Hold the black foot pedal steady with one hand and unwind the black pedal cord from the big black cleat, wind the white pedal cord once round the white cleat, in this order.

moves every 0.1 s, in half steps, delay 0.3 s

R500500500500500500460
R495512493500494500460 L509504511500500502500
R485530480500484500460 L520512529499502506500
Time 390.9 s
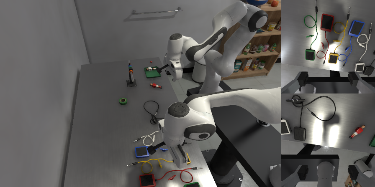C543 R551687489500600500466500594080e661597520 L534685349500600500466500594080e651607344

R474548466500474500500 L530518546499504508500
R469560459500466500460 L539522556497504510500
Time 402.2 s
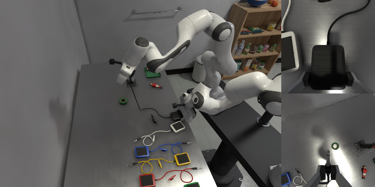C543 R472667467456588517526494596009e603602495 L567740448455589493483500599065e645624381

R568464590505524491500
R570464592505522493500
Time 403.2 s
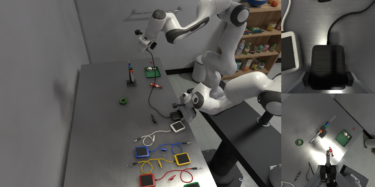C543 R511647518478589539564483575009e637594525 L567740448454589493483500599065e645623381

R540516544501514496500
R526548518495510495500
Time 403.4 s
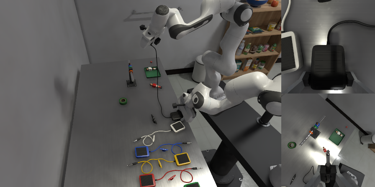C543 R518644528482589543570481569009e644595529 L567740448454589493483500599065e645624381

R513574492489506494500
R504594474487502494500e483498506
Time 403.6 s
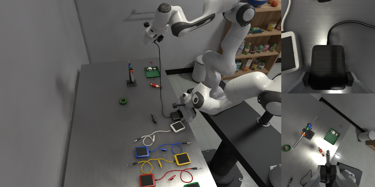C543 R524644534486588545574480564009e649596531 L567740448455589493483500599065e645624381

R497606463484500496500
R493610461480500495500
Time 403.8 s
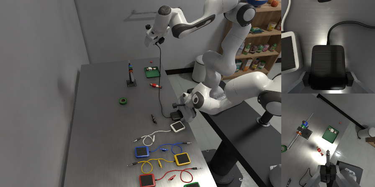C543 R526650535489590542576480562009e650596532 L567740448454589493483500599065e645624381

R494610459480500495500
R494612459480498497500
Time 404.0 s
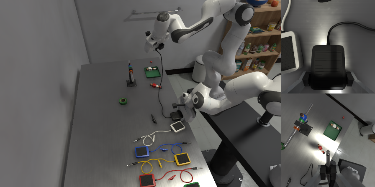C543 R526662532491592538576482563009e649596532 L567740448455589492483500599065e645624381

R494612457480498497500
R494612457480498495500
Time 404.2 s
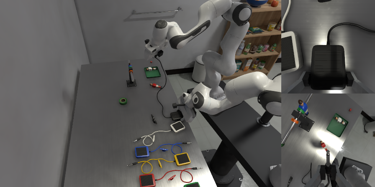C543 R525674527493595531576485563009e645595531 L567740448455589493483500599065e645624381

R494612457480498495500
R494610459482500498500
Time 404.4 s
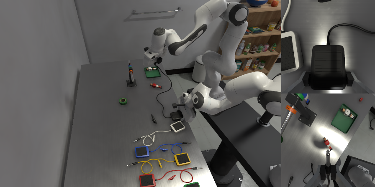C543 R525687523495597524575488565009e639595529 L567740448454589492483500599065e645624381

R493608461482500498500
R493602465484500498500
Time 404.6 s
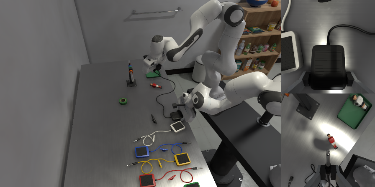C543 R524699518497598517575491566009e632594525 L567740448455589492483500599065e645624381

R496596471486500498500
R497584479490500499500
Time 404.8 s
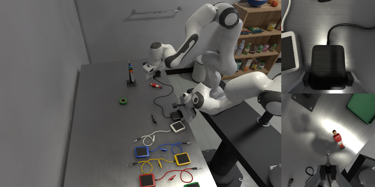C543 R523712513498599510575494566009e623594519 L567740448455589492483500599065e645624381

R498572488
R499556494498500502500
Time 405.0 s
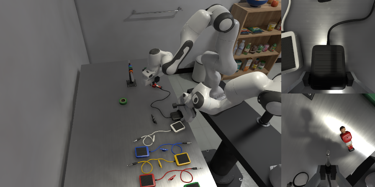C543 R523723510500600504575497566009e614596511 L567740448455589492483500599065e645624381

R499542496e466522469
R498528498
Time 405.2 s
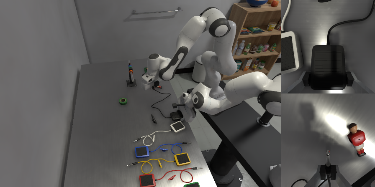C543 R522732508500600501575499566009e606599504 L567740448455589492483500599065e645624381

R498520498500498500500
hold
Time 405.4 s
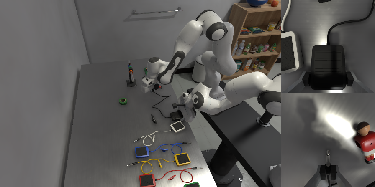C543 R522738507500600501575500566009e601602500 L567740448455589492483500599065e645624381

R500502500
hold
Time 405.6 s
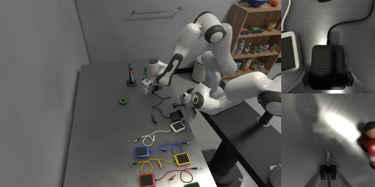C543 R522740507500600500575500566009e598604497 L567740448455589492483500599065e645624381

hold
hold
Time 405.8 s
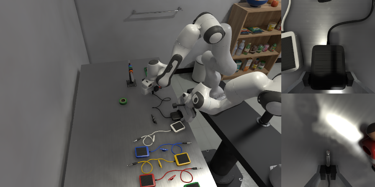C543 R522741507500600500575500567009e597604496 L567740448455589492483500599065e645624381

hold
R500500500500500500519 L500500500500500500515
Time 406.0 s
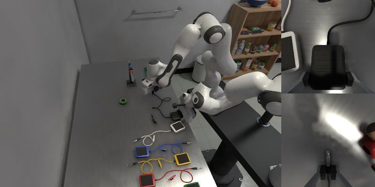C543 R522741507500600500575500567009e597604497 L567740448454589493483500599065e645624381

hold
hold
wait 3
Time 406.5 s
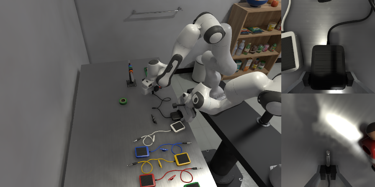C543 R522741507500600500575500567009e597604497 L567740448454589493483500599067e645624381

R500494500 L502496500
R500476498 L508480499
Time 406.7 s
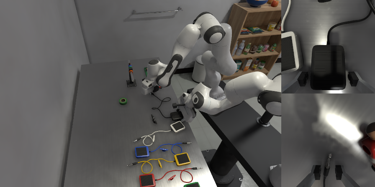C543 R522741507500600500575500567028e597604497 L567740448454589493483500599080e645624381

R499458496 L513462494500500498500
R496446485500494500500 L519448480
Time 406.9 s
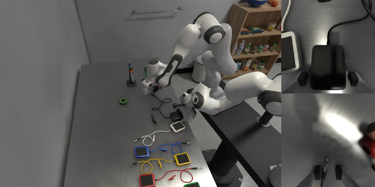C543 R522741507500600500575500567028e597604497 L567740448455589492483500599080e645624381

R492448471500488500500 L524448461501500494500
R485458445500480500500 L531450438501500490500
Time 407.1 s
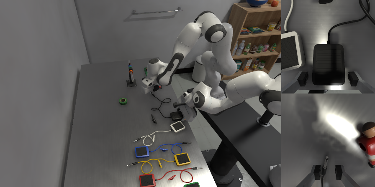C543 R522737507500600500575500567028e599603498 L568737448455589493483500599080e646622380

R478474422500472498500 L534456414502500488500
R475490402500464498500 L536462396502500486500
